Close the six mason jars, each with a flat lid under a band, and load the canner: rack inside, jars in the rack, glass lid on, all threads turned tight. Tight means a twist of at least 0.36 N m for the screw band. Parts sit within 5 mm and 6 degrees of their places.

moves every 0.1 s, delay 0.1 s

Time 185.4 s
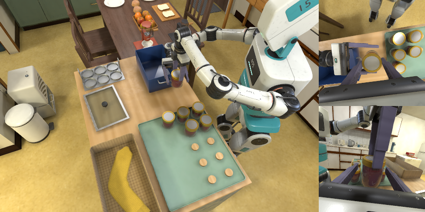C555 R529720445516509402401500484105e588705537 L528711451500600500535500406073e563660384

L508500449500460499500
L507500445500452499500
L505500444500450499500
L501500443500449499500
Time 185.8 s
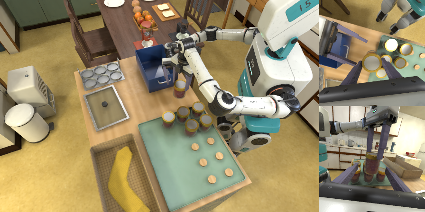C555 R529720445516509402401500484105e588705537 L531712429499600500576501436073e563661362

L496500443500449499500
L492501444500449499500
R500500500 L489502445499449500500e518500464
L487507446499451500500e518501468
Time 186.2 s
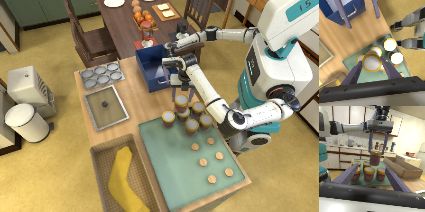C555 R529720445516509402401500484105e588705537 L530713404500600501600500508073e569663342

L486515450500455500500e516507472
L488528461500464500500e512513478
L492540473499475500500e507518485
L496548486499486500500e504520490
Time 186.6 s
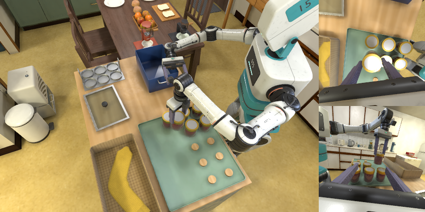C555 R529720445516509402401500484105e588705537 L524720383500600501573500568073e576666329

L499549496e501519495
L500539500e500514498
L500525501
L500511500500500500500
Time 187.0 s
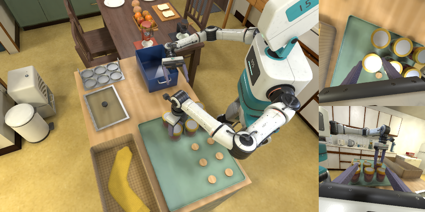C555 R529720445516509402401500484105e588705537 L523741379500600500564500577073e577674326

L500504500500500500511
L500500500
hold
hold
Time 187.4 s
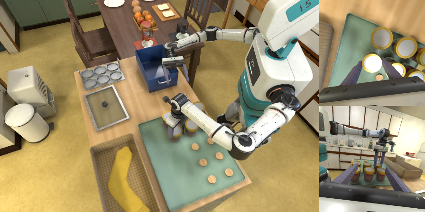C555 R529720445516509402401500484105e588705537 L523744379500600500564500577073e577675326

hold
hold
R501500501501500500500 L501498500
R507501508507503501500 L501488500
R514501516514507502500 L503476499
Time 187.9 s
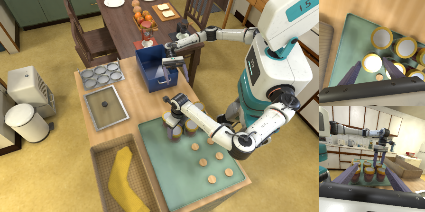C555 R529720445516510402401500484105e589705538 L523744379500600500564500576084e577675326

R523501525522511502500 L511467496
R529502530528513501500 L519464492500501500500
R532502533531514500500 L532470486500502500500
R533502534532514498500 L542478480500502500500
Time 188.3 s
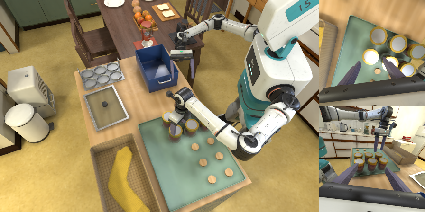C555 R538721455500540408400500500105e602692556 L527731377499600500565500576084e580671323

R534502535532515496500 L549487477500502499500
R534503535532515494500 L553494476500503499500
R533503536532515491500 L554498477500503499500e543505472
R533503537532515489500 L551498478500503499500e544504476
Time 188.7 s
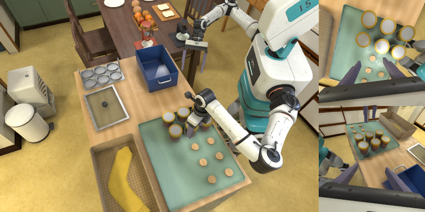C555 R553722470485578439403499523105e615674565 L548724368499600500568501574084e595671310

R533503536531515487500 L542498482500502498500
R533503535530514486500e483472485 L531499486500502498500
R528502530525512487500e484475485 L516500493
R521500523519509490500 L506500498
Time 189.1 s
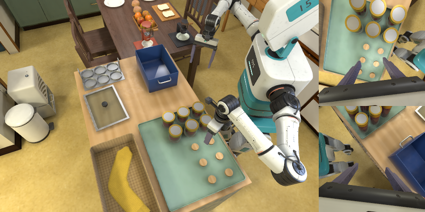C555 R567723485491598482411500546105e613662561 L566723360499600500570501571084e612674302

R512500513511505493500 L501500500
hold
hold
hold
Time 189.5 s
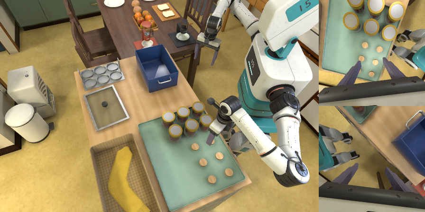C555 R573723492499600500416500554105e609657558 L568723359500600500571500571084e613674301

hold
hold
L499500500
hold
hold
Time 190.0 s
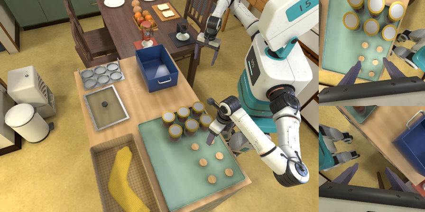C555 R573723492500600500415500553105e609657558 L567723359500600500571500571084e612674301

hold
B500500501
B500500504
B500500510
B500500516
B500500521
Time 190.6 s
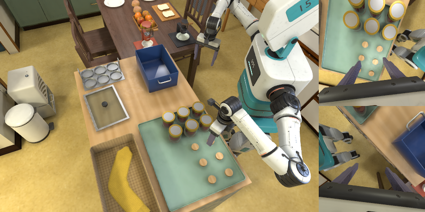C555 R572723490500600500415500552105e607657557 L568723358500600500570500572084e614674301

B500500526
B500500531
L501501499 B500500536
B500500541
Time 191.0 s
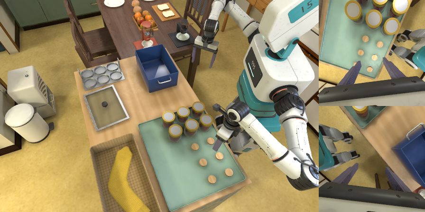C555 R568723484500600500411500545105e597657553 L575723351500600500564500577084e625674298

B500500546
B500500550
R500500499 B500500554
B500500558
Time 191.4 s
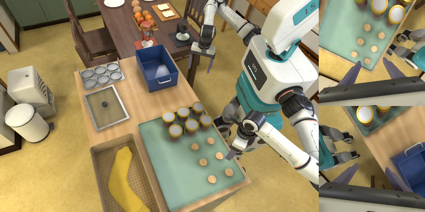C555 R562723471500600500405500533105e581657544 L587723341500600500553500585084e644674295

B500500563
B500500566
B500500569
B500500572
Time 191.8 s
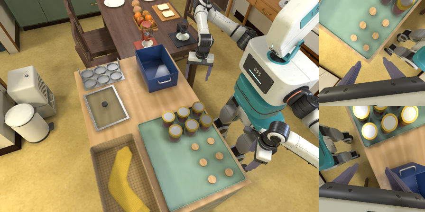C555 R556723453500600500401500514105e562657528 L606723330500600500535500594084e671674295

R500500500500499500500 B500500575
B500500578
L501500500 B500500580
L501500500500499500500 B500500581
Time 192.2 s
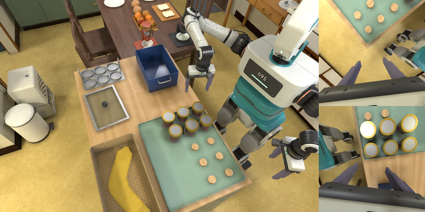C555 R555723430500600500400500490105e543657504 L631723321500600500513500599084e702674303

B500500582
B500500584
B500500585
B500500585
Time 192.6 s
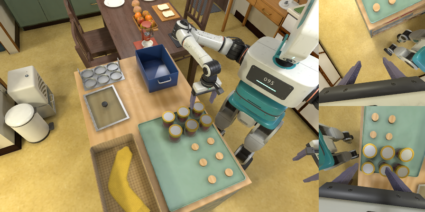C555 R559723404500600500406500465105e529657473 L660723319499600500487500599084e734674319

B500500585
B500500584
B500500584
B500500583
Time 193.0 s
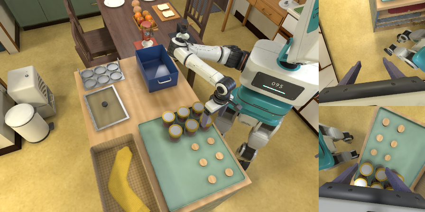C555 R570723380500600500418500442105e523657439 L690723324499600500462500592084e761674343

B500500581
B500500579
B500500578
B500500576
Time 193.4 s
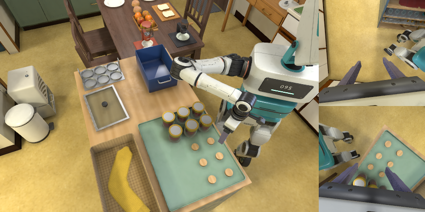C555 R583723363500600500433500426105e526657406 L713723334499600500442500582084e780674372

B500500573
B500500569
B500500566
B500500563
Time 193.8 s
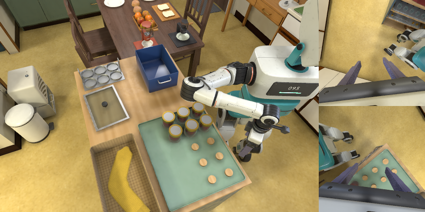C555 R604723347500600500454500411105e535657378 L736723352499600500424500564084e790674402

B500500559
B500500555
B500500550
L500499499 B500500546
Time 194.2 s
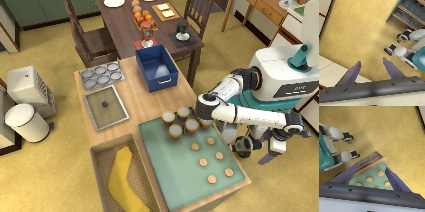C555 R620723339500600500471500404105e547657357 L750723368500600499413500549084e794674427

B500500541
B500500537
R499500500 B500500532
B500500526
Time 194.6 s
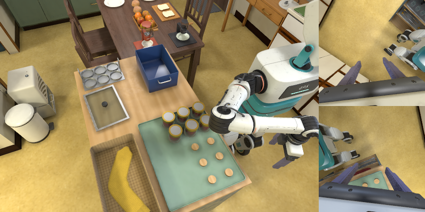C555 R633723335500600500484500401105e558657343 L758723381500600499407500538084e794674445

L499501500 B500500521
B500500516
R500500500500501500500 L500500499501501500500 B500500510
B500500504
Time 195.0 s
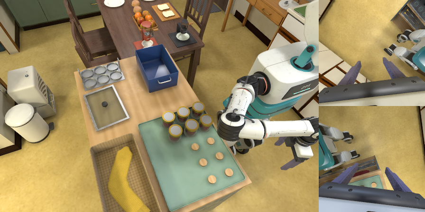C555 R639723334500600500490500401105e565658337 L761723387500600499405500532084e793674454

hold
hold
hold
hold
B496500500
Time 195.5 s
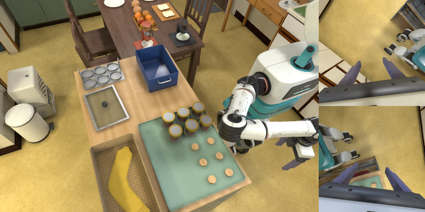C555 R640723334500600500490500400105e565657336 L761723388500600500405500531084e793674454

B488500500
B477500499
B466500499
B457500499
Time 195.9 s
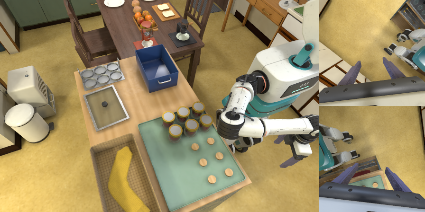C555 R638723338500600500490500400105e563657341 L759723393500600501405499531084e791674459

B449500499
B442500498
B438500498
B435500498
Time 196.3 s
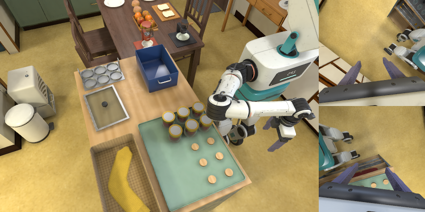C555 R630723359500600500490500401105e555657362 L751723413500600501405499532084e783674478

B434500498
B435500498
B439500498
B443500498
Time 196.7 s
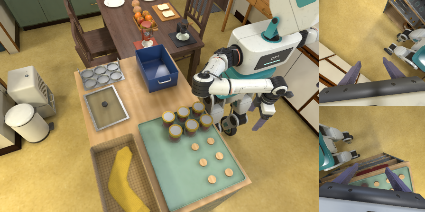C555 R619723386500600500489500401105e544657389 L741723439500600500405500532084e773674505

B449501498
B457501499
B467500499
B477499499
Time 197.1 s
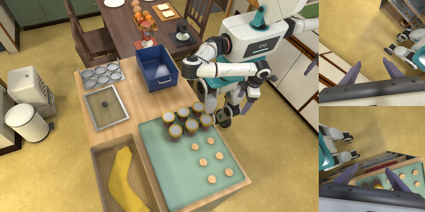C555 R611723408500600500489500401105e536657411 L733723461500600500406500533084e765674526

B487500500
B496500498
B500500492
B501500482
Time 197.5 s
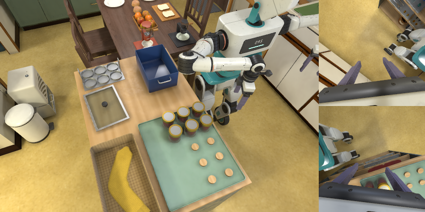C555 R608723415500600500488500401105e533657418 L730723466500600500406500533084e763674531

B500500472
R499500501 B499500462
B499500453
R499500500 L499500499 B500500446
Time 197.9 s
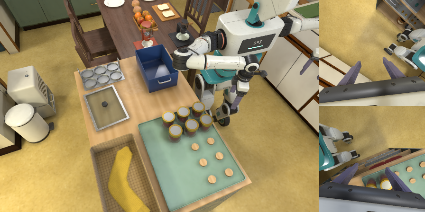C555 R600723416500600500480500402105e526657426 L726723458500600500409500541084e764674520

B500500439
B500500433
B500500428
B500500424
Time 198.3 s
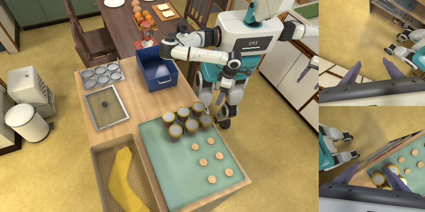C555 R585723421500600500465500406105e511658445 L716723442500600500416499555084e763674494

B500500421
B500500421
B500500421
B500500423
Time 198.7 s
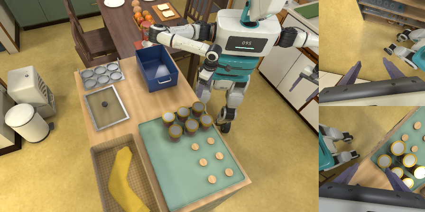C555 R564723433500600500444500417105e498658474 L697723423500600501431499573084e754674462

B500500425
B500500429
B500500435
B500500441
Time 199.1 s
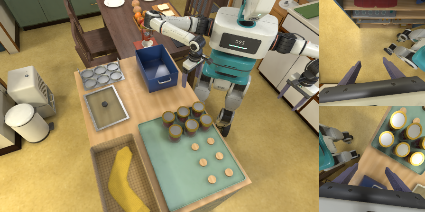C555 R546723451500600500425500434105e493658505 L671723408500600501452499588084e739674434

B500500448
B500500457
B500500466
B500500475
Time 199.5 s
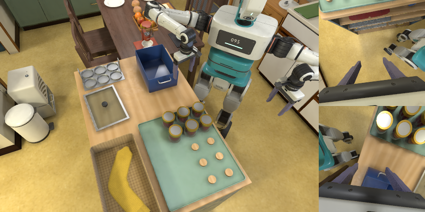C555 R537723465500600500415500447105e493658526 L653723402500600501467500594084e725674416

L501500500 B500500484
R501500499
L501500500
hold
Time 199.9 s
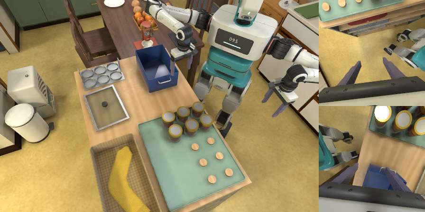C555 R534723470500600500412500452105e494658533 L647723400500600500472500596084e719674411

hold
hold
R487501503499505500460
R473502506498510499460
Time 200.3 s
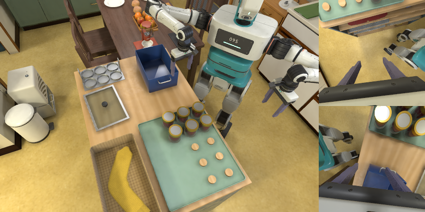C555 R535723469500600500412500452105e494657532 L648723400500600500472500596084e720674412

R458503510497515498460
R447504513496520499500
R441505515495522499460
R439505515495522500473
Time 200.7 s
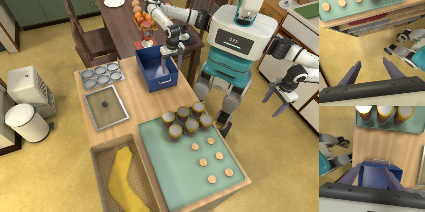C555 R517724473502600495404500472075e493664547 L648723400500600500472500596084e720674412

R439505514495523500500
R439504514495523501500
R439504514495523502500
R439504514495523502500
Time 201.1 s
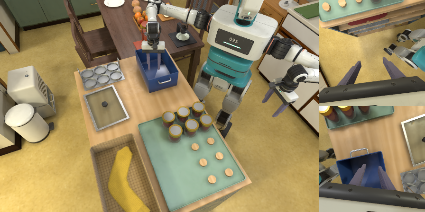C555 R491726480500599487400501506048e495672563 L648723400500600500472500596084e720674412

R439504514496522502500
R438504513496522503500
R438505513495523503500e502499502
R438504513495523504500
